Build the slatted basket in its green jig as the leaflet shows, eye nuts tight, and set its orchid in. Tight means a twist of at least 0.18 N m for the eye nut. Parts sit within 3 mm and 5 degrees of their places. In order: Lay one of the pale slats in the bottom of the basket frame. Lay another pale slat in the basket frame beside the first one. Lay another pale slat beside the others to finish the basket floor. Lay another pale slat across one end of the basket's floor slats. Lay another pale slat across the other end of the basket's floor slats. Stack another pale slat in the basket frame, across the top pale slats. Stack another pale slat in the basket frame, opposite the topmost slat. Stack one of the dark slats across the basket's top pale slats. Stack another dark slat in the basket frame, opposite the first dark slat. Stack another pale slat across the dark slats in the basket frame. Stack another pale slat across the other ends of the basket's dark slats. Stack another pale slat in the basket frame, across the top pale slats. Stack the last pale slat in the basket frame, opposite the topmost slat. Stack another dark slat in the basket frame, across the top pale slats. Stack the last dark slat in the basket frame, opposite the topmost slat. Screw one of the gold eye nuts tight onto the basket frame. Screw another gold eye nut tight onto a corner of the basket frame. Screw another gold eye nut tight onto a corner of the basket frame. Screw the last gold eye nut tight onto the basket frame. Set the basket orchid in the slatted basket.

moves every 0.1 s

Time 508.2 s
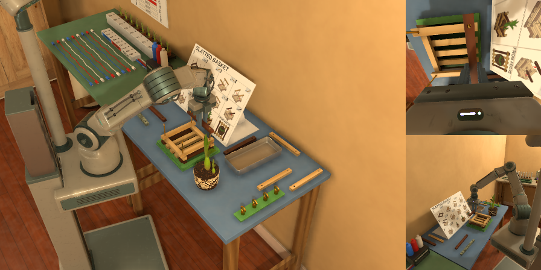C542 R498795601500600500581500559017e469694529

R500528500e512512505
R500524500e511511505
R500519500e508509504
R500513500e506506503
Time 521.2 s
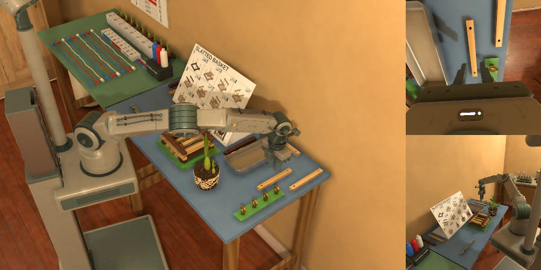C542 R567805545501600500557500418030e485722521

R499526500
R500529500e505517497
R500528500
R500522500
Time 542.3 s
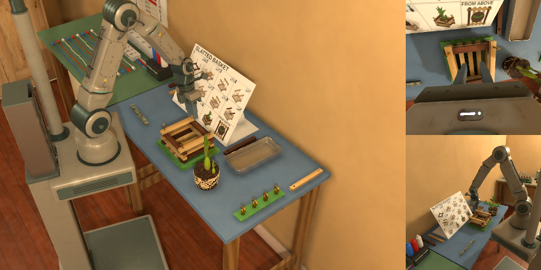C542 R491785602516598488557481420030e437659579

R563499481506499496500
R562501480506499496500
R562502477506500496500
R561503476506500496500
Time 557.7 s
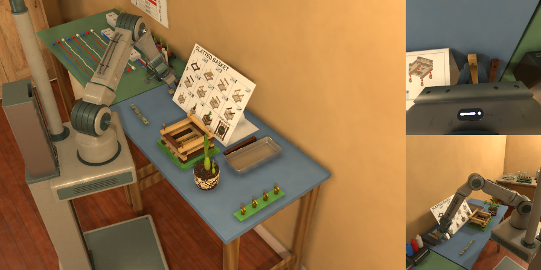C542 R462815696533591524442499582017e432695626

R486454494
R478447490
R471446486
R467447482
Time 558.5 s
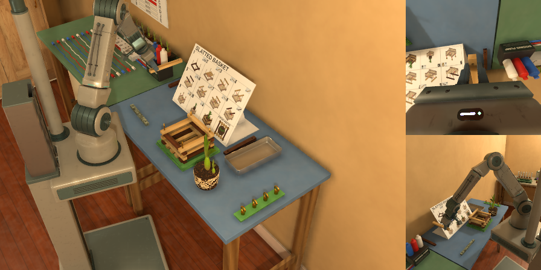C542 R442776680535591522449499586017e419665601

R489476442500531500500
R502489435499535501500
R512499433499535501500
R519506433499535500500
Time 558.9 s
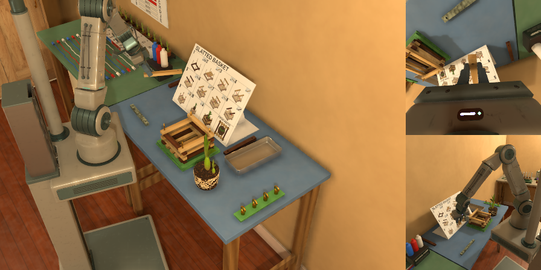C542 R441769655540591505491499600017e413656588

R522508434499536500500
R523508435499536500500
R524508434499536500500
R522507434499535500500
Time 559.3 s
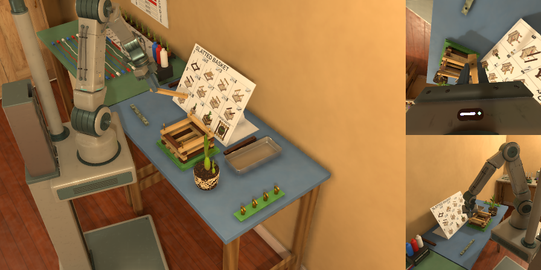C542 R449772632539591487533499594017e413654582

R520505434500535500500
R517507436500533500500
R515510439499528500500e504498491
R510518454499519500500
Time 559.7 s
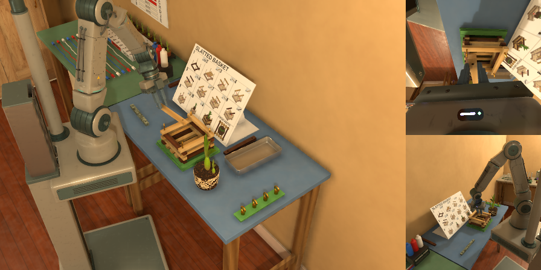C542 R458776603527592470576499565017e416652576

R505525471499510500500
R502524486
R501518495
R500508500
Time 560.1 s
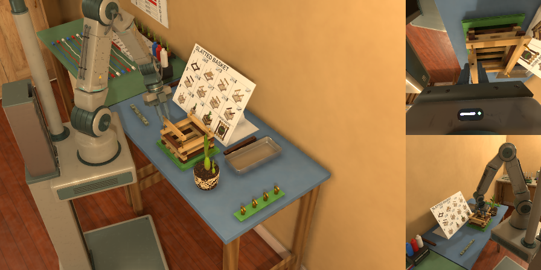C542 R460785595524591467581500558017e419655581

hold
R500500501
R500500500
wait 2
R500504500
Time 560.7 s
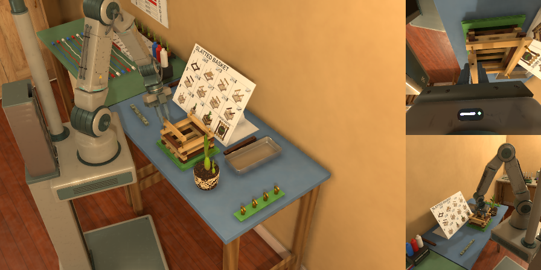C542 R460786595524591467581500558017e420655582

R500509500
R500513500
R500514500
R500517500
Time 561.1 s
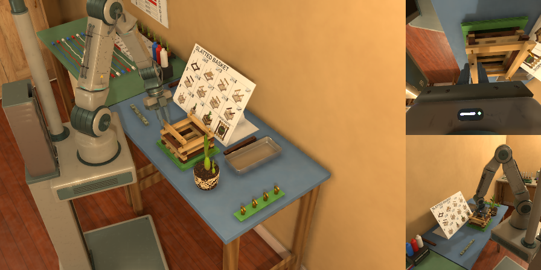C542 R460790595524591467581500558017e422657586

R500519500501500499500
R500517500
R500512500
R500506499
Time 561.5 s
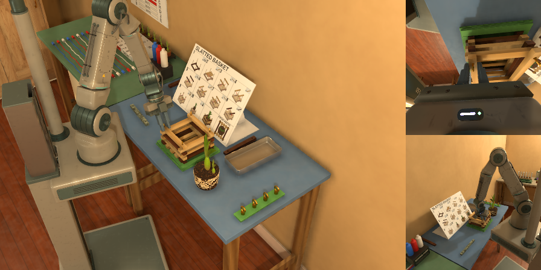C542 R460797595525591468581499558017e424661593

hold
R500501500
hold
R500501500500500501513
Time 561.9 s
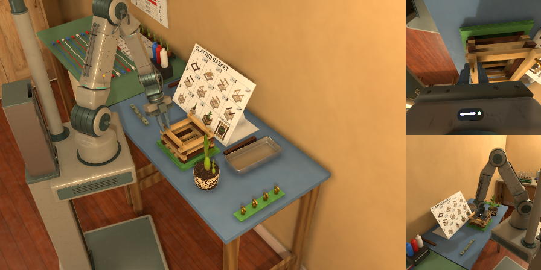C542 R460797595525591468581499558017e424661594

hold
hold
hold
hold
hold
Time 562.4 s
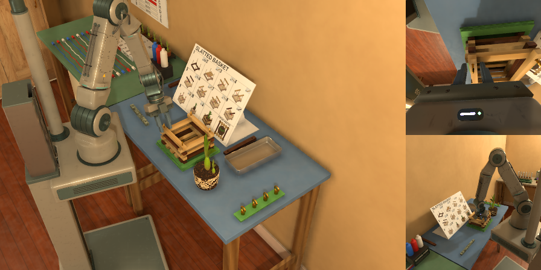C542 R460798595524592468581499558030e424662594

R500489500
R502478498500502500500
R510470488501507501500
R522469478503515502496
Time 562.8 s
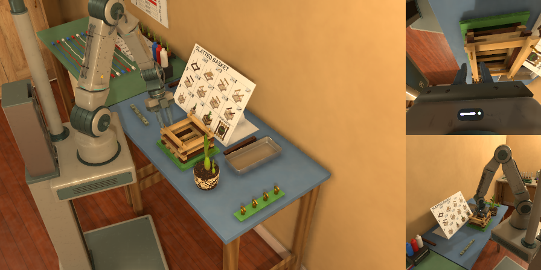C542 R462789593521592467585500553028e423657586

R537474475506526503500
R549480477509535503500
R558487482510539503500
R562491487510539501500
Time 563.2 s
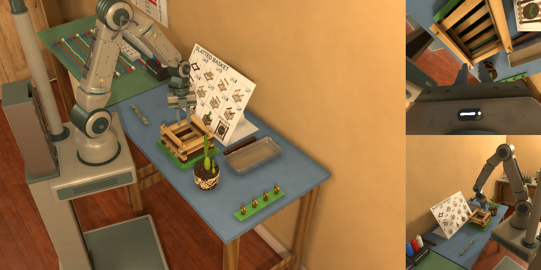C542 R483781585502596473600500507026e431656575

R564496493510539500500
R565500498510539498500
R565508502510539496500e542524505
R563517504510539495500e542528507
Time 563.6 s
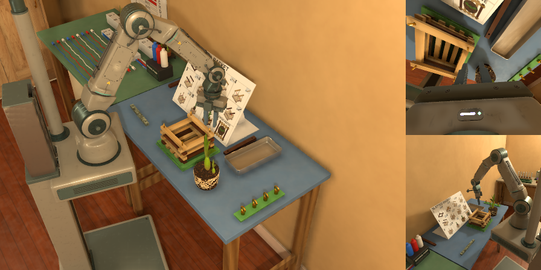C542 R509782585494599489589500454026e448663575

R556530507509538494500
R547540507507535493500
R531544506505525494500
R516542504503515496500
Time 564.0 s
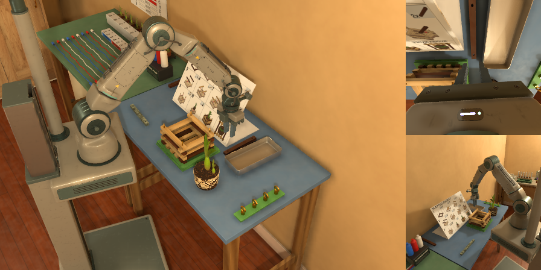C542 R526798587498600500562501421026e463677578

R505532502
R501521501
R500510501
hold
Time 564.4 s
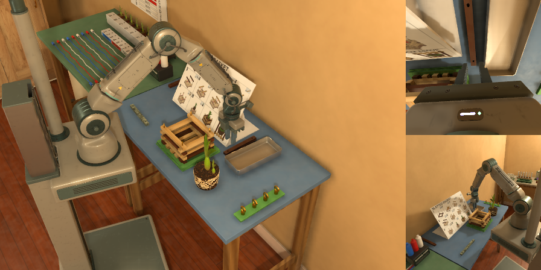C542 R527805588499600501559501419026e468682580

hold
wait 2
R500512501
R500525501500501500500
R500534501
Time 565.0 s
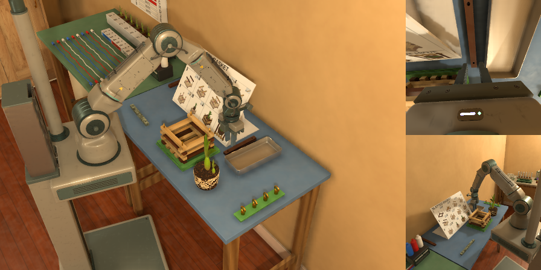C542 R526810588499600501559501419026e470685580

R500532501
R499526500
R500517499
R500509499
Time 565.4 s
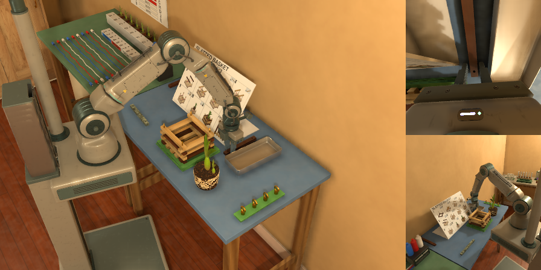C542 R527820588499600501558501419026e475692581

hold
hold
R500499500500500500474
hold
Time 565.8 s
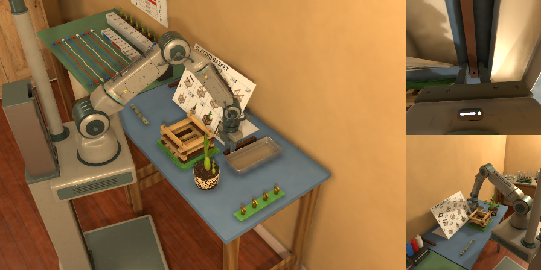C542 R527822588499600501558501419017e476692581

hold
hold
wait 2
R500490500
R500478500
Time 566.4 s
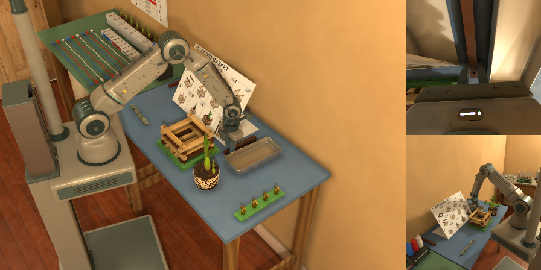C542 R527819588499600501558501419017e475692581

R499461499
R498449497
R495441493
R490440489e467462490
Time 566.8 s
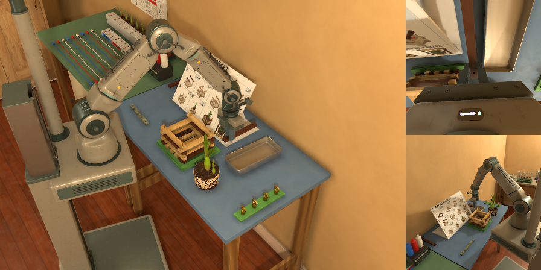C542 R525798586500600501559501419017e466679578

R481443484e463462487
R473448482e460462484
R463455480e456464481
R455463481e453466480
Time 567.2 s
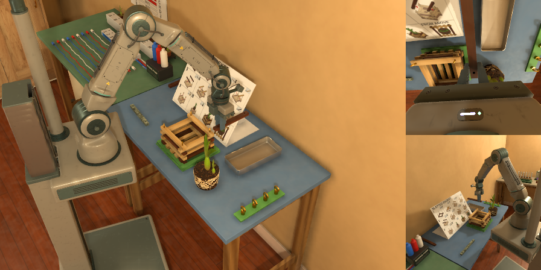C542 R513778579500600501558501419017e450664572

R446476484e453471481
R442489487e455476482
R441505490e464483486
R445517494e476490491
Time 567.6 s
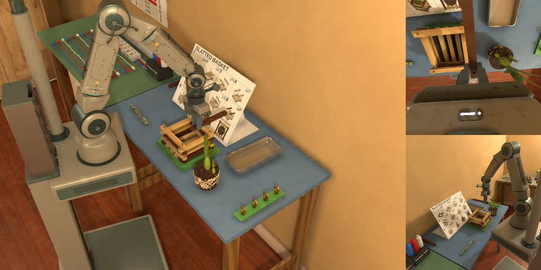C542 R490775573500600501559500419017e432654564

R458526497e492496499
R472528499
R487524500
R495516500
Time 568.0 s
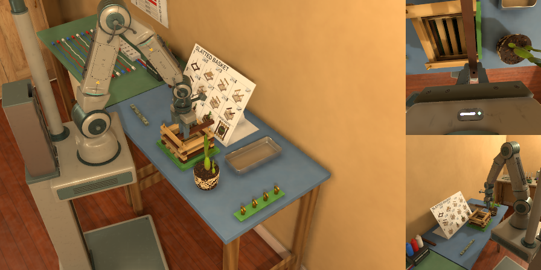C542 R480786573499600500559501419017e432654565

R499508500
R500503500
hold
hold
hold
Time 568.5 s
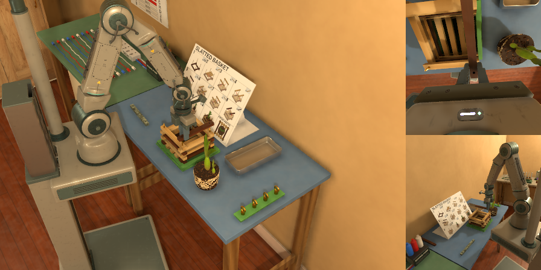C542 R480787573499600500559501419017e434654566

R500505500
R500510500
R501514500501500499500
R501515500
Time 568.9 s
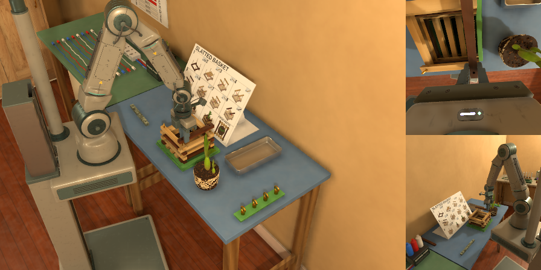C542 R480791573500600501559501419017e437656567

R500515500
R500512500
R500507500
hold
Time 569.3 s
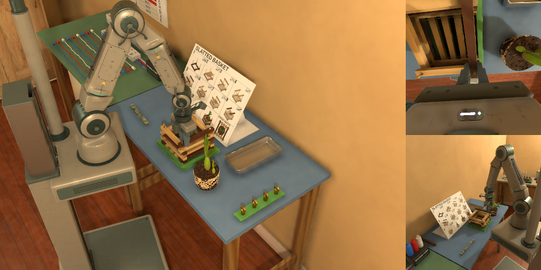C542 R480795573500600501559501419017e442658568

hold
hold
R499500500500500500513
hold
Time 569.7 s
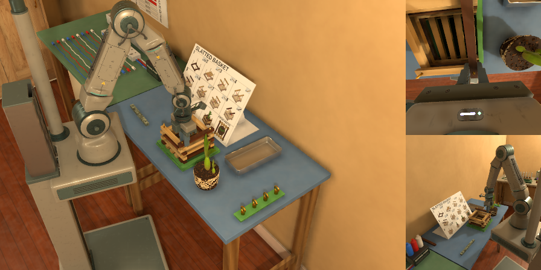C542 R480795573500600501559501419029e442658567

hold
hold
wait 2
R501489500
R501478503
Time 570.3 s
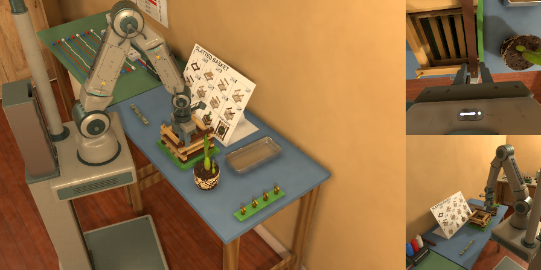C542 R480794573500600501559501419030e440657567

R501469516
R501467531
R500468547
R496472556
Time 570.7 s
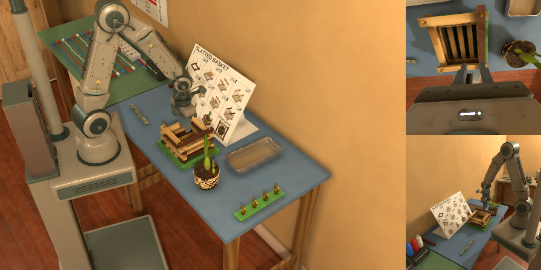C542 R480781584501600501559501419030e429653567

R492477561500500501500
R490480563
R488483564
R486485564
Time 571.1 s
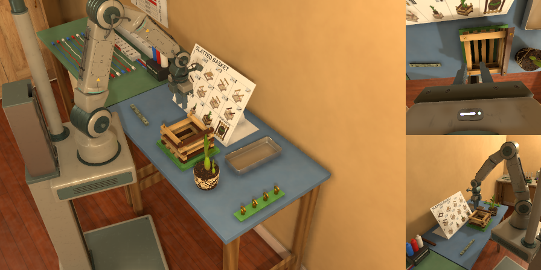C542 R476773609500600501559501419030e424653573

R485487563
R484489563
R483491564502500501500
R482493565502500502500e498511529
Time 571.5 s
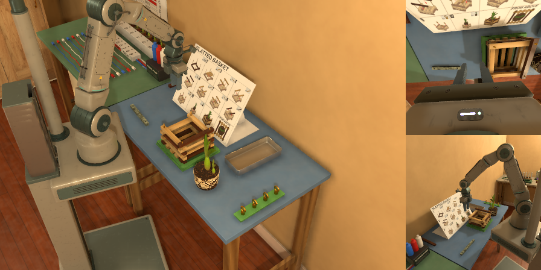C542 R469768634499600501558501419030e423656582

R483495565503499502500e499514532
R484497565503499502500
R485499565503499502500
R486502565503499502500
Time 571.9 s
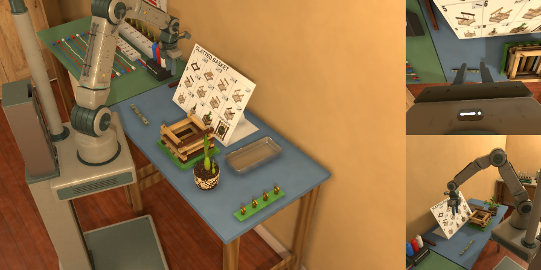C542 R462766661496600504559505420030e423662596

R489507565503499502500
R492511565
R497516564503500502500
R501522562503499502500
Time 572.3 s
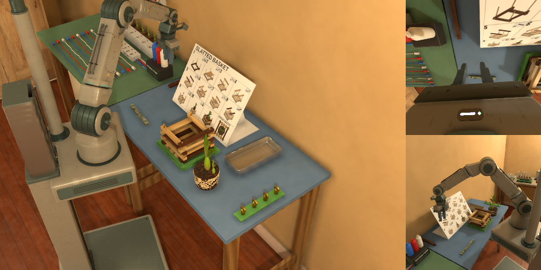C542 R458770687494600507560509420030e426675612

R507531557503499502500
R511538552
R515546543
R516551533
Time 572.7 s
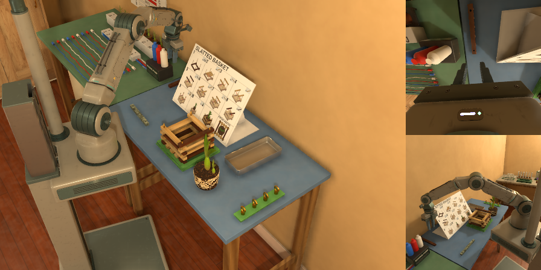C542 R461784709491599508560512421030e432699628

R513550521
R509543511
R505531504
R503520501
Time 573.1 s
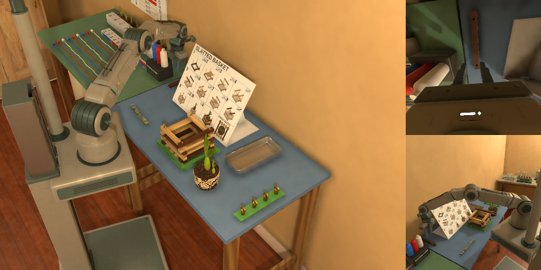C542 R465802715491599509560512421030e436716634

R502510500501500500500
hold
hold
hold
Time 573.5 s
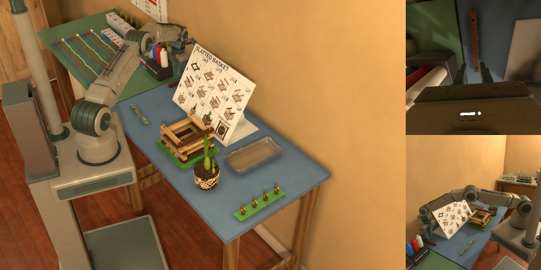C542 R465804715491599510560513421030e436717634

hold
R500508499
R501516499
R501526500
R501529501
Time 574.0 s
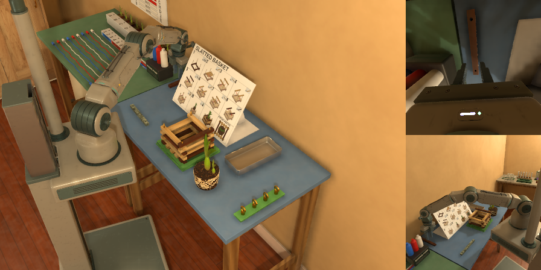C542 R466810715491599510560513421030e437720635

R500527500
R500520500
R500514499
R500510500
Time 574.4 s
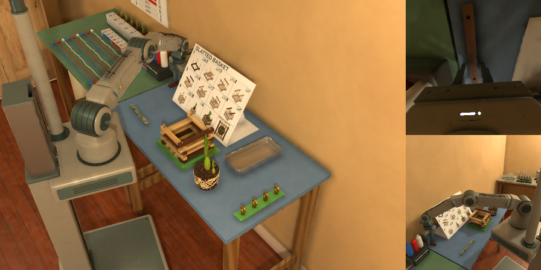C542 R466819715491599510560513421030e437727636

R500506499
R500502500
hold
R500499500500500499470
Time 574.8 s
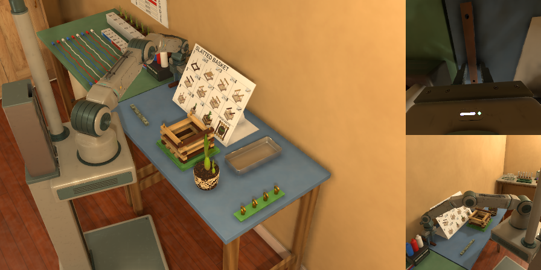C542 R466821715491599510560513421030e438728636

hold
hold
hold
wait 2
R500488500
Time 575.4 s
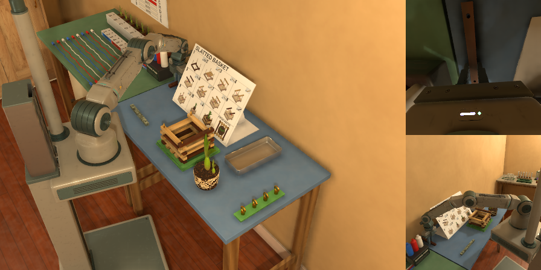C542 R466820715492599510560512421017e437727636

R500475499
R496456495
R491446489
R483440480
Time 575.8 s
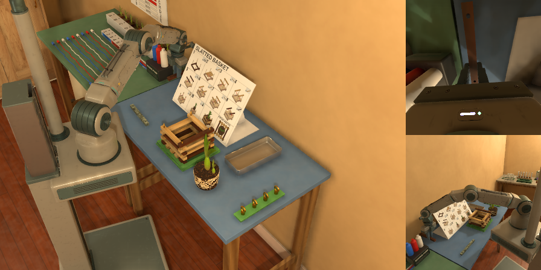C542 R464805713492599510560513421017e435714633

R477444470e479433478
R472450462499500500500
R470457457498501499500
R469465451497501499500
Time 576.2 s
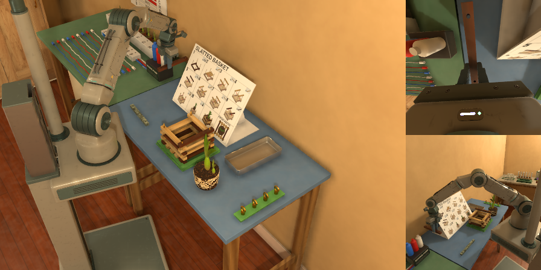C542 R454785699493599510560512421017e426687622

R469472446
R471480441497500499500
R474487437
R480495434497501499500
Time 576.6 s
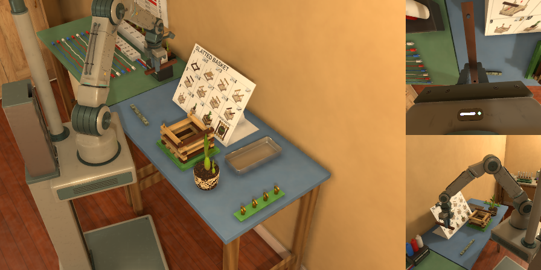C542 R443777679495600507560509420017e417668606

R487501432497501499500
R496506432
R504508432498500499500
R512508433497500498500
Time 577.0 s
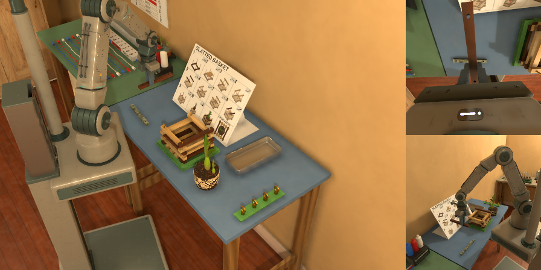C542 R440778648497600505559506420017e415658590

R519508434497501498500
R526506436497501499500
R532504439498501499500
R537502443498500499500
